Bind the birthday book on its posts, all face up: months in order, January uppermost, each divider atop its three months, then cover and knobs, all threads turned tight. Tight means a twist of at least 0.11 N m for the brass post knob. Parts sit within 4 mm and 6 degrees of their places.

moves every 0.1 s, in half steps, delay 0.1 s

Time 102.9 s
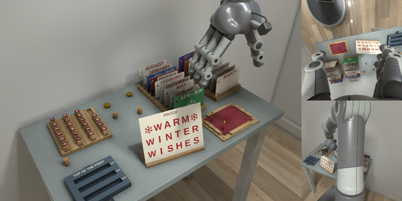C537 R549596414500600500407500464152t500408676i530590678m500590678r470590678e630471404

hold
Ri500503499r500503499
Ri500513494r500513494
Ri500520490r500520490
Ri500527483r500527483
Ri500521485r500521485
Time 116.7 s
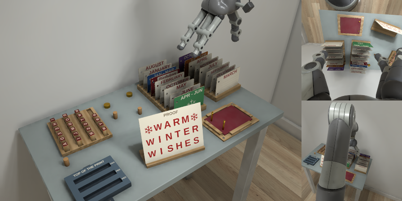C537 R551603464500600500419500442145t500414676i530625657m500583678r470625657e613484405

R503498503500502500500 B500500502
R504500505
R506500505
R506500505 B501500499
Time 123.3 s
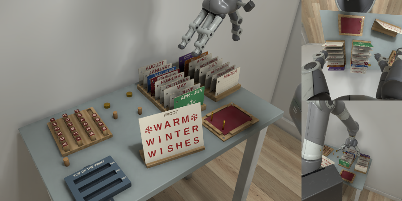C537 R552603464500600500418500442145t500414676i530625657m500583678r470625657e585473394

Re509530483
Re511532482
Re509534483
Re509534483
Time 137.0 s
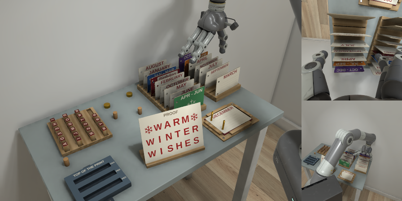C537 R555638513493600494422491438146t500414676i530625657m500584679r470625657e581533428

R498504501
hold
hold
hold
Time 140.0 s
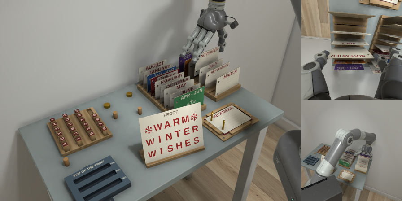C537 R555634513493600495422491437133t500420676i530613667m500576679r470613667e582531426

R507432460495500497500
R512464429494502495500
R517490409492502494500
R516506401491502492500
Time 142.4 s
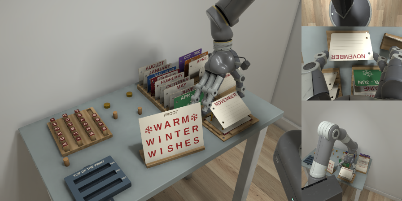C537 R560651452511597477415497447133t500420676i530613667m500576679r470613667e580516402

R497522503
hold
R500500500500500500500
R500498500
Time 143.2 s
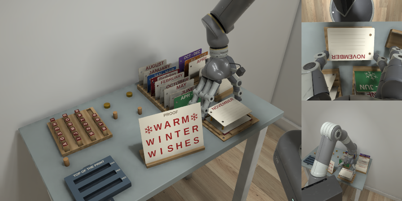C537 R559656454512597479415500448133t500420676i530613667m500576679r470613667e579518406

R510504512
R504506505
R500508500
R500514500
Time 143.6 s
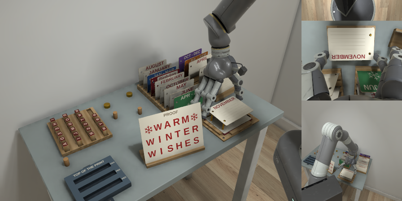C537 R561657456512597479415499447133t500420676i530613667m500576679r470613667e579519408

R500524500
R500530500t500502500i500499500r500499500
R500520500t500501500i500499500m500499500r500499500
R500508500t500499500i500501500m500501500r500501500
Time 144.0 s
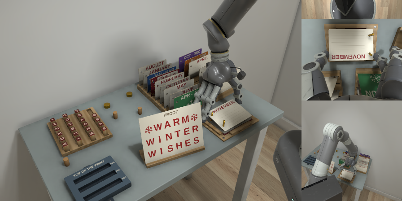C537 R561662456513597479415500447133t500420676i530612667m500576679r470612667e577521410

Rt500498500m500502500
Rt500496500m500503500
Rt500496500m500504500
Ri500505496m500504500r500505496
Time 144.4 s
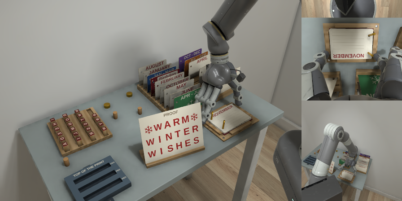C537 R561663456513597479415500447138t500418676i530614666m500579678r470614666e577521411

Rt500498500i500505496r500505496
Ri500505496r500505496
Ri500505496r500505496
Ri500505496r500505496
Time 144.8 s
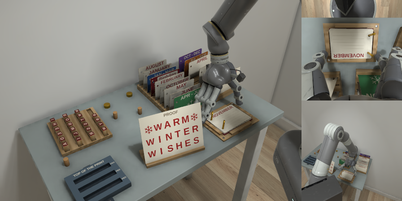C537 R561663456513597479415500447145t500414676i530617664m500583678r470617664e577521411

Ri500505496r500505496
Ri500505495r500505495
hold
Ri500504496r500504496
R500496500501500502500i500503497r500503497
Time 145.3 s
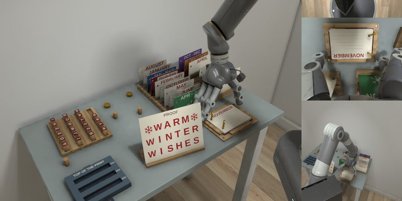C537 R561663456513597479415500447146t500414676i530621661m500583678r470620661e577521411

R500478500504500505500i500503497r500503497
R501454498509500508500
R503424497514500511500i500503497r500503497
R500404500517500514500i500503497r500503497
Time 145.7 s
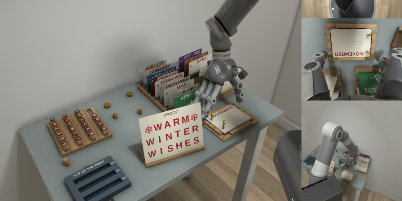C537 R561658456509598482415498447146t500414676i530619662m500583678r470619662e580518406

R485400507515500516500i500503497r500506494
R463412515513500517500i500503497
R434440530510500512500
R414468541504500507500i500505496
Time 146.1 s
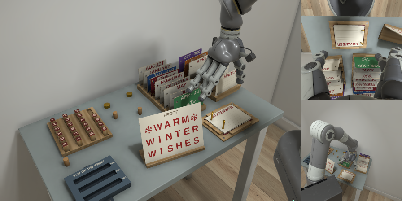C537 R557638458497600495415495447146t500414676i530616664m500583678r470618663e590509389

R403490546
R402500548499500502500i500506495
R403502546499498502500i500505496
R409504544499498502500i500504496
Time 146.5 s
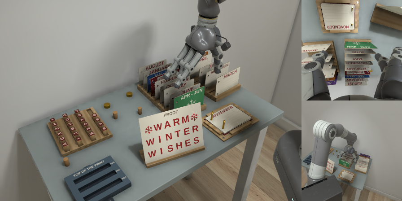C537 R537633467494600496416493447146t500414676i530620661m500583678r470619662e582513397

R430518538
R454532528501500504500
R480526517
R494514508i500501499
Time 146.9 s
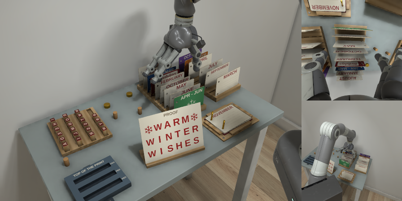C537 R521637476493600495416492446146t500414676i530624658m500583678r470619662e573520407

R501506502
R500506500
hold
hold
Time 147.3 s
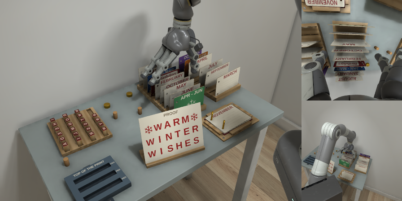C537 R520639477492600495416491446146t500414676i530625657m500583678r470619662e573521408

hold
R500516500
R500534500
R499542498500498500500
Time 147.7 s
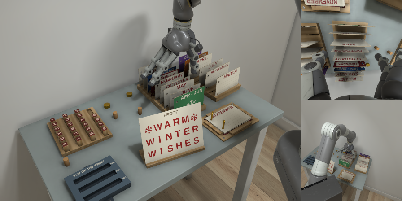C537 R520641477492600495416491446146t500414676i530625657m500583678r470619662e572522409

R499538498500498500500
R501522498
R500506500
R500500500
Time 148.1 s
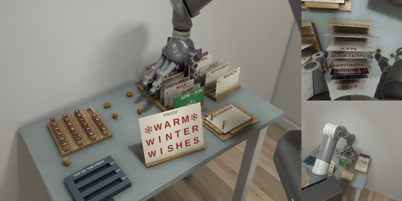C537 R520648476493600495417491446146t500414676i530625657m500583678r470619662e571524412

Rt500504500m500496500
Rt500512500m500489500
Rm500489500
Rt500503500m500501500
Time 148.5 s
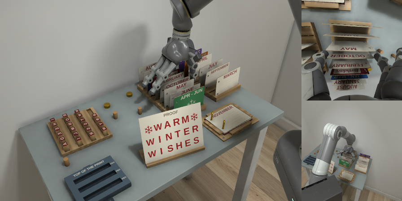C537 R520648476492600495417491445136t500419676i530625657m500578679r470619662e571524412

Rt500498501i500496504m500498502r500503497
Ri500494505m500496502r500501499
Rt500502501i500493506m500494501r500501500
Ri500493505r500501499
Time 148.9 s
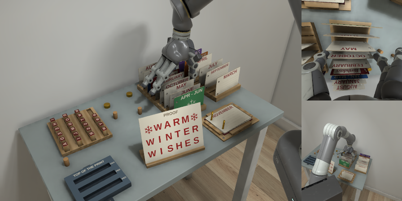C537 R520648476492600495417491445135t500419676i530622659m500577679r470617663e571524412

Ri500493505r500501499
R500496500r500498502
R500476500r500496503
R500452500i500498502r500497502
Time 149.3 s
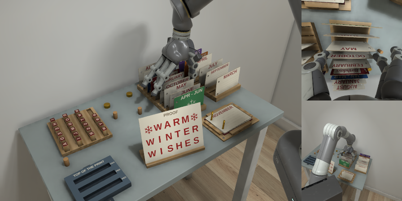C537 R520648476492600495417491445133t500420677i530614665m500576679r470618663e571524411

R502424499r500499500
R502406499r500499501
R503398497r500497502
R510404491498500499500
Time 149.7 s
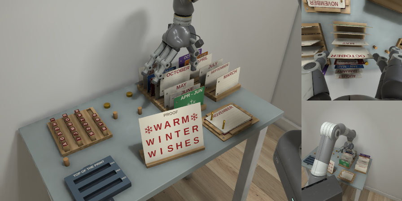C537 R520633476492600496417491445133t500420677i530612667m500576679r470615665e574519406

R538440472494500495500i500500499r500499500
R567482453491498492500r500499500
R583510442489498491500
R584522439489498491500
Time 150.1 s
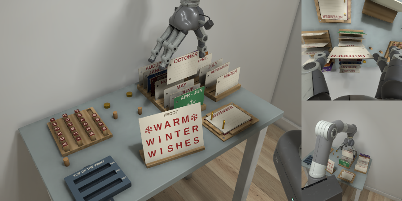C537 R528620470495600493417492445133t500420677i530611667m500576679r470612667e580514398

R584526439489498491500
R586526439489500491500
R586526439489500491500
R584528439488498489500
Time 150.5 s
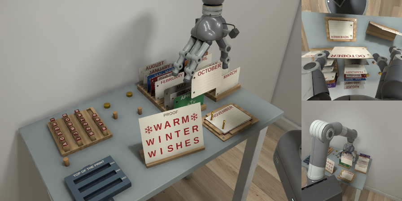C537 R547624457501599485417492445133t500420677i530612666m500576679r470611667e587510390

R583534442488498489500
R574544448489500491500
R545560468
R516570491
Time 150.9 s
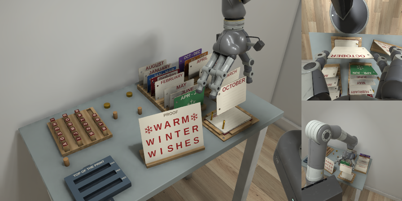C537 R565632444507597478417494445133t500420677i530612666m500576679r470611667e591508385

R493556512498500499500
R483536526499502498500
R476526532
R474526533503504497500
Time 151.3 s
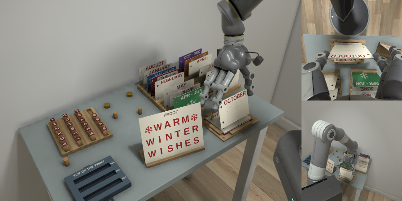C537 R565644446508597476416494445133t500420677i530612666m500576679r470611667e587511394

R478532530503504497500
R482538524503504497500
R486540517505502496500
R491538511505500496500
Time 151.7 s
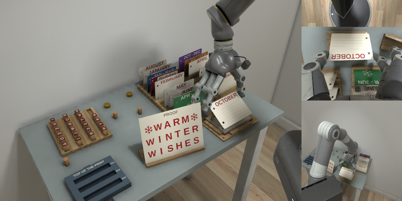C537 R560651452510597477415497448133t500420677i530612666m500576679r470611667e581516402

R497524503
R500508500
hold
hold
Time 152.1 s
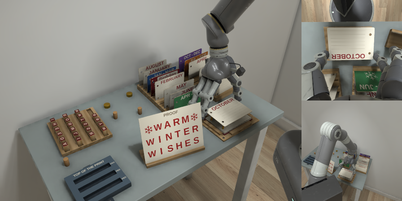C537 R559656454512597479415499448133t500420677i530612666m500576679r470611667e578518406

R507500510
R514502519
R510504514
R502504506
